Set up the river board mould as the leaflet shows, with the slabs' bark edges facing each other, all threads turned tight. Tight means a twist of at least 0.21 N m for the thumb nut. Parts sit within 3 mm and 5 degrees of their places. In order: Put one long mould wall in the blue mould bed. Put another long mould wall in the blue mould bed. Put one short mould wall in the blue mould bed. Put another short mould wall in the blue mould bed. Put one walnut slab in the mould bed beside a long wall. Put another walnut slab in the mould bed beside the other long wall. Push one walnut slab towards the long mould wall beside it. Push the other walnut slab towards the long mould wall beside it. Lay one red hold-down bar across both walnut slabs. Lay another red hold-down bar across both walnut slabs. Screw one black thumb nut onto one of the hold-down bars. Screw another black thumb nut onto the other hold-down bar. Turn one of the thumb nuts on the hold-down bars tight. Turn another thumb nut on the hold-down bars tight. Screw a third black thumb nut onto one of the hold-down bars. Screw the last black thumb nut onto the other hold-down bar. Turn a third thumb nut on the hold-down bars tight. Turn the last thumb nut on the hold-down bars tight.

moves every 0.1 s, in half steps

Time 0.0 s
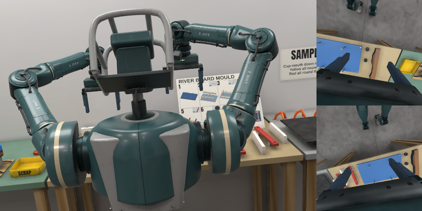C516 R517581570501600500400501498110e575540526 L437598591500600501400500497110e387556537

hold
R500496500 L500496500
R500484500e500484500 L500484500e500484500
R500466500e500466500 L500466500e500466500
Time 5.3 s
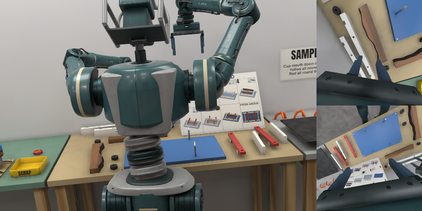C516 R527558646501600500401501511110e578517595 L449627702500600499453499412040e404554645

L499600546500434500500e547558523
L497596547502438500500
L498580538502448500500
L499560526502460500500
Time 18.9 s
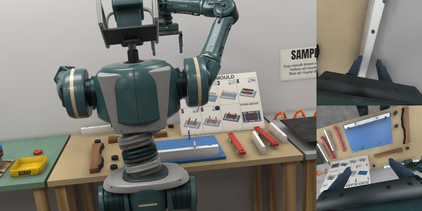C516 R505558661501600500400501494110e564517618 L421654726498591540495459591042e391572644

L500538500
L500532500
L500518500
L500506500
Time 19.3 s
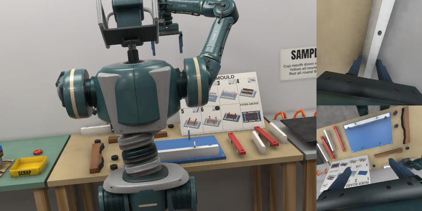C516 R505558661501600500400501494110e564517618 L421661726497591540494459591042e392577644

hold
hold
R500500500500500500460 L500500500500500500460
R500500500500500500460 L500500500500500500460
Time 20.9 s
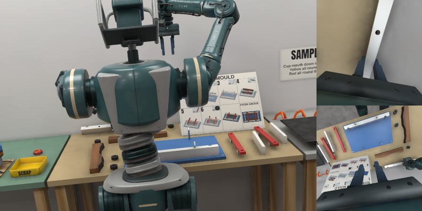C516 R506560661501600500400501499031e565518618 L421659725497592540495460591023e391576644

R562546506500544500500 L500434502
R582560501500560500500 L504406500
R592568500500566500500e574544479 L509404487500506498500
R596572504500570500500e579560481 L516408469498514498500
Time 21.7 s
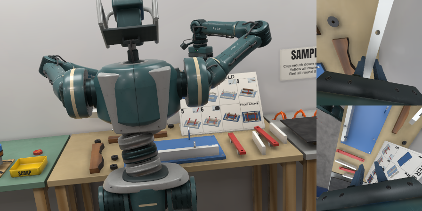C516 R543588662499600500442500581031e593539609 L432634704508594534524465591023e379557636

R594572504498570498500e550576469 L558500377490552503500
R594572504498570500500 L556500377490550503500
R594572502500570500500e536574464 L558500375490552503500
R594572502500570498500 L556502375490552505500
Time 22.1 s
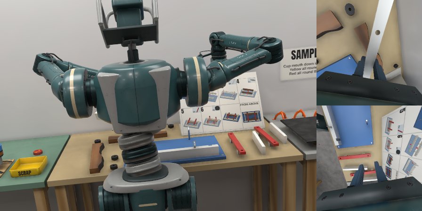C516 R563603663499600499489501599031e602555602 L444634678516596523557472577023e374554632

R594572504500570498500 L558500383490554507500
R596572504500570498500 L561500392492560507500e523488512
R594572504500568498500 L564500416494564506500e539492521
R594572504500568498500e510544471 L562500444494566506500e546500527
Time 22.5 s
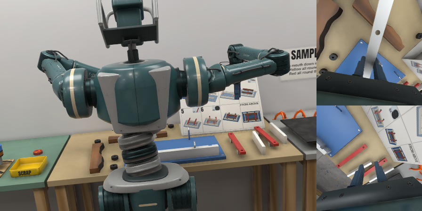C516 R582619664499600499539501592031e606566594 L456634658517598510586480546023e379551634

R592570504502570498500 L558500474496566506500e550510529
R594572502500570500500 L555500493498566506500e554516530
R594570504502568500500 L552498501498566506500e554516528
R594572504500570498500 L552498503500566506500e556514526
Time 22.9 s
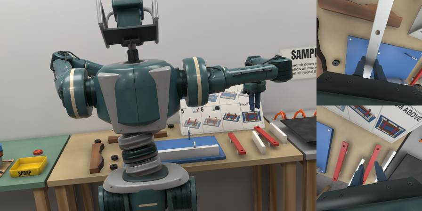C516 R602634664499600500580501560031e607572590 L468634657514599499599486500023e390554640

R594572504500570498500 L554500505502566504500e563516524
R594570506500570498500 L554500505502566504500e561514520
R584562505502562498500 L552498507502564504500
R566548504502550498500 L552498507504564504500
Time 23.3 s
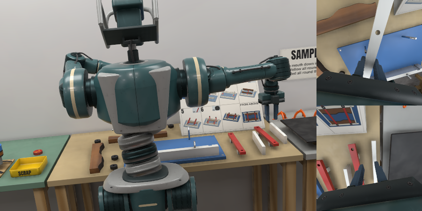C516 R621648665499600500599501516031e607572595 L479635658509599495588490454023e402557645

R542532503502532498500 L552498507504566504500
R518514501 L552498507506566504500
L552498507506566504500
L552498509506566502500
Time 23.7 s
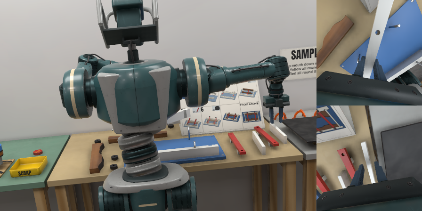C516 R624651665500600500600500507031e606572597 L490635660503600496556495417023e416560647

R500498500500500500500 L552498509506566502500
L552498509506566500500
L548502507506556500500
L536510506506542500500
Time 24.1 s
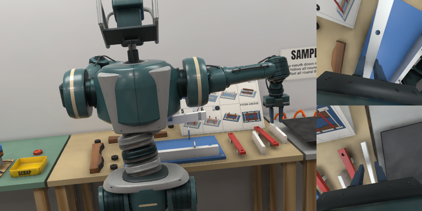C516 R625651665500600500600500507031e606572597 L499635661500600499519499402023e428564647

L520512503504526500500
L508506503
L502500500500502500500
hold
hold
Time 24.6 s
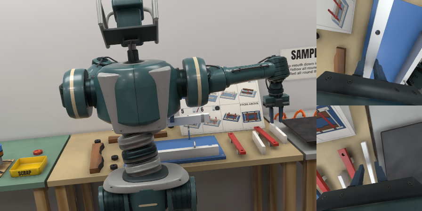C516 R624651666500600500600500507031e606572597 L502637662500600500507500400023e431565646

hold
R497516492e503512492 L498502500500502500500e500496500
R493532486e503514492 L498506502
R497540486500502502500e500510500 L498508500502502500500
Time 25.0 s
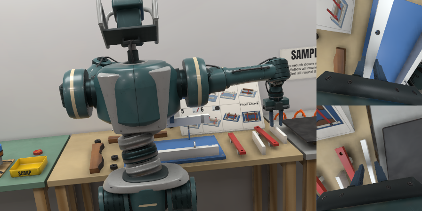C516 R624655664500600500600500507031e606574596 L502638662500600500506500400023e431565646

R498538496e497504510 L500512500
R500536498500500500500e497506514 L498526500
R498532500e497506510 L500540500e502510500
R500520500 L500552500e506528500
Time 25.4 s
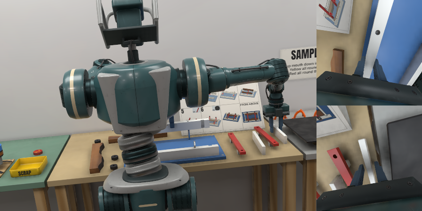C516 R624662663499600500600501506031e606575598 L502645662501600501506501400023e431567646

Re498502502 L500554500
L500552500
L500538500
L498528500
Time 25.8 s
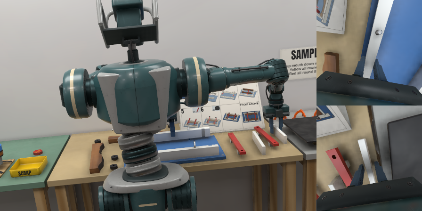C516 R624662663499600500600501506031e606576598 L502655662500600501506501400023e433574646

L500516500
hold
L500500500
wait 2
R500500500500500500469 L500500500500500500540
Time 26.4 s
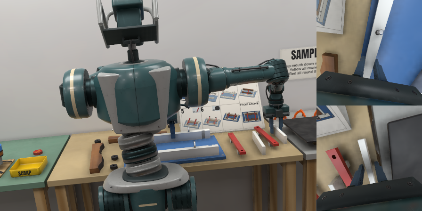C516 R624662663499600500600501506031e606576598 L502656662500600501506501400023e433575646

hold
hold
hold
hold
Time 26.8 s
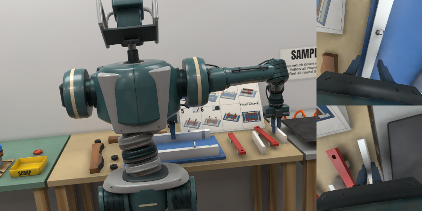C516 R624662663499600500600501506013e606576598 L502656662500600501506501400054e433575646

hold
hold
hold
R500484500 L500486500
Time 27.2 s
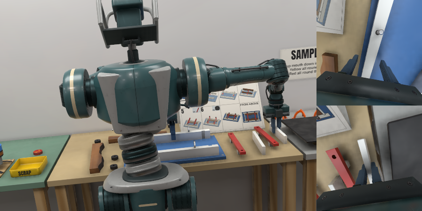C516 R624662663499600500600501506013e606576598 L502656662500600501506501400063e433575646

R500458500 L500460500
R498432500 L490436497500496500500
R498416498 L474422492500486500500
R484412497 L449434487500472500500
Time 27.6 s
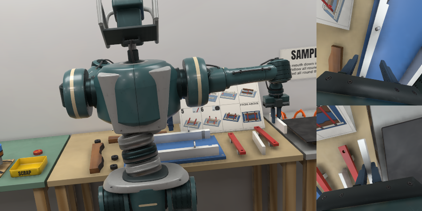C516 R623648663500600500600500506013e607574593 L498643661500600501513501401063e429567647

R460418493 L423462479498458500500
R431438490 L405486474498450500500
R401468486 L400498472500446502500
R381490482498500502500 L398500471500446502500
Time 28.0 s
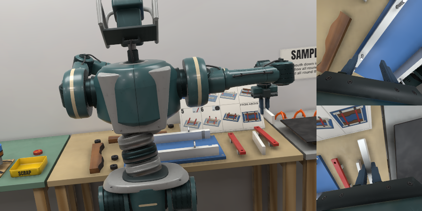C516 R607637661500600500600499506013e608575587 L478640655500600501548501412063e411560647

R377500480 L402500472498446500500
R377500482 L402500472498446500500
R373500482 L400502472500446502500
R373500482 L400500472500446502500
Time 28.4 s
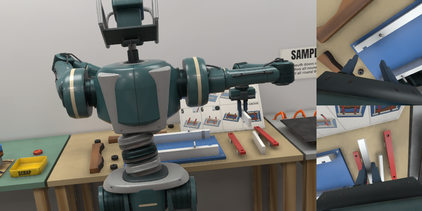C516 R581636657500600500600500506013e608575587 L457640649500600501578501437063e391556642

R375502480 L402500472498446502500
R375502480e491484550 L402500472498446500500e415490448
R375500482e484478565 L402500472500448500500
R373498482e477474577 L402500472500446502500
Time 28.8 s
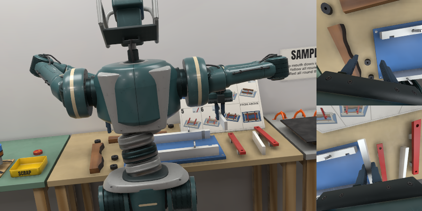C516 R554637653500600500600500506013e606572597 L436639643500600501596500472063e371554630

R375502480 L402500472498446502500
R375500482 L406510472498450502500
R373500480 L409526474500452500500e421546415
R375498480500500500500 L431542480500464500500e442560434
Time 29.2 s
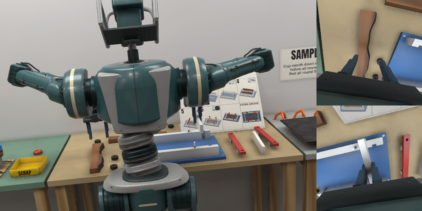C516 R528637648500600500600500506013e597567617 L417643638501600500600499509063e354559613

R373500480 L459552489500478502500e468558466
R373500482 L484544497500492502500
R377500482e390488593 L498524500
R375500482e382488583
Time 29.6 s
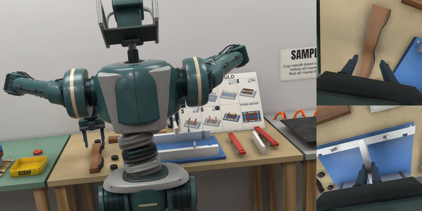C516 R502637644500600500600500506013e577564639 L414650637500600500599500515063e350567609

R375498480e375494570
R373498480e372498558
R375500482e371500544
R379506482
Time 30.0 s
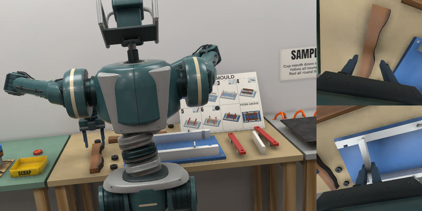C516 R476637640500600500600500506013e550563652 L414650637500600500599500514063e350567609

R385516481
R409532486
R450548493
R482544499
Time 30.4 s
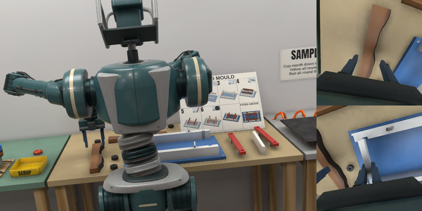C516 R459645638500600500600500506013e530568655 L414650637500600500599500514063e350567609

R496524502
hold
hold
hold
R506500502
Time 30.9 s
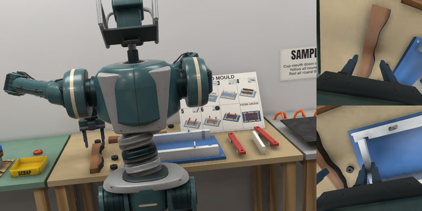C516 R459646638500600500600500506013e529570655 L414650637500600500599500514063e350568609

R510502503
R510502503
R506502500
R502506500
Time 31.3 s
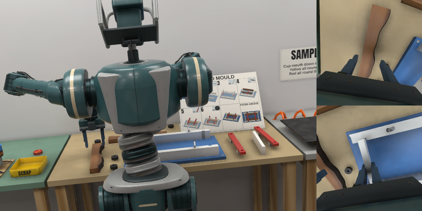C516 R461647638500600500600500506013e530570655 L414650637500600500599500514063e350568609

R502512500
R500522500
R500532500
R500538500
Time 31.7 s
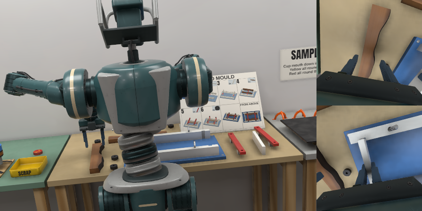C516 R461650638500600500600500506013e530572655 L414650637500600500599500514063e350568609

R500538500
R500530500
R502520500
hold
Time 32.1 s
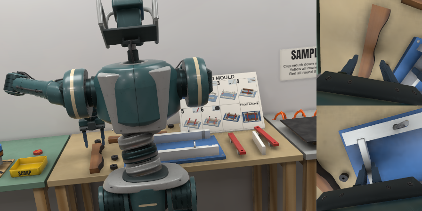C516 R461658638500600500600500506013e529576655 L414650637500600500599500514063e350568609

R500502500
hold
hold
R500500500500500500517
hold
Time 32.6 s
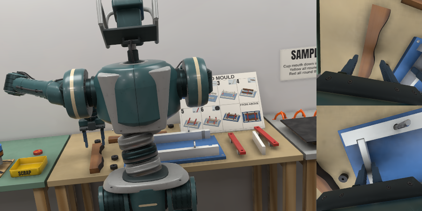C516 R461658638500600500600500506019e529577655 L414650637500600500599500514063e350568609

hold
hold
R500496500
R500470500
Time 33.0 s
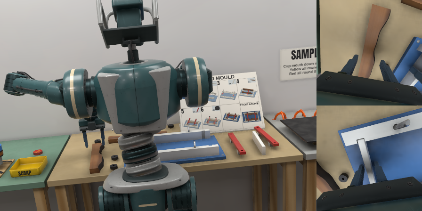C516 R461657638500600500600500506030e529576655 L414650637500600500599500514063e350568609

R506446500
R534442498
R570456498e570460494
R602474501500502500500
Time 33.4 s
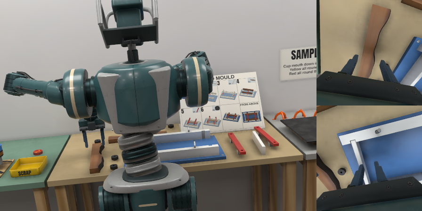C516 R471647638499600500600501506030e537569655 L414650637500600500599500514063e350567609

R622492500
R628500500500502498500
R628502500500502498500
R630502500e628490434
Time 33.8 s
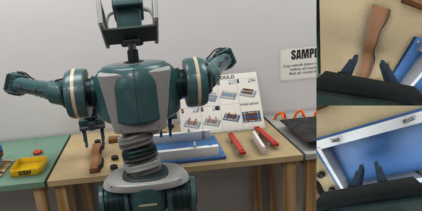C516 R498646638499600500600501505030e565566647 L414650637500600500599500514063e350567609

R628500500498502500500
R630500502
R632502500500504498500
R630500500
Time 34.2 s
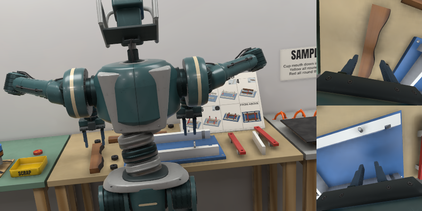C516 R521646638499600500600501503030e591567625 L414650637500600500599500514063e350567609

R628500500
R630500500498502498500
R632502500
R632502500500504500500
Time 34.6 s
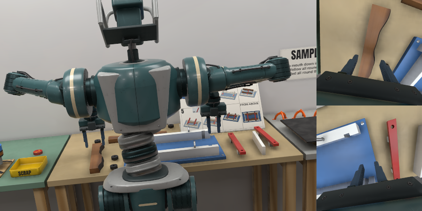C516 R551646638499600500600501501030e606573595 L414650637500600500599500514063e350567609

R634500501
R634500501
R632500500500502498500e497524416
R630500502e494522437
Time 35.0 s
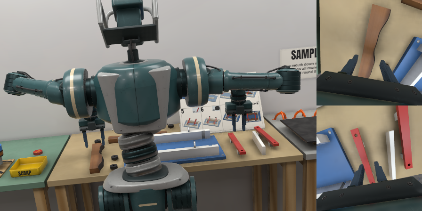C516 R579647638499600500600501500030e608579571 L414650637500600500599500514063e350567609

R622502502500502498500e495514456
R596512502500502498500e495508478
R562524500
R530520502
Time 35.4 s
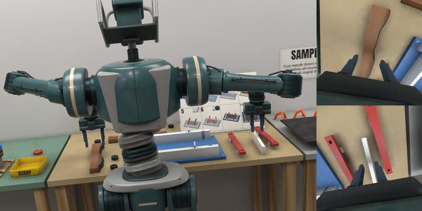C516 R596650638499600500600501499030e607581565 L414650637500600500599500514063e350567610

hold
hold
hold
hold
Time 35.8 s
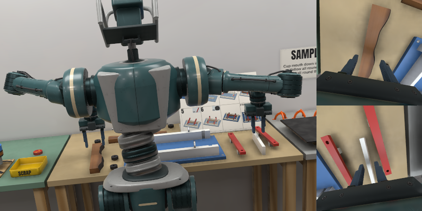C516 R597650638500600500600500499030e607581565 L414650637500600500599500514063e350567610

R498516504
R494532506502502498500
R496538504
R498536502
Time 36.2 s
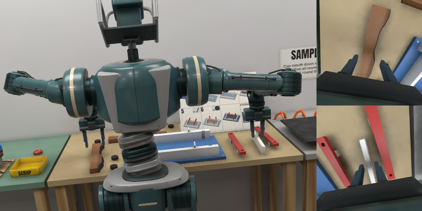C516 R596656639501600501600500498030e608580567 L414650637500600500599500514063e350567610

R500536500
R500532500
R500518500
hold
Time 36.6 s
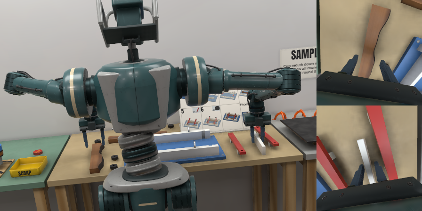C516 R596662639500600501600500498030e608579570 L414650637500600500599500514063e350567610

hold
hold
R500500502500500500470
hold
R500500500
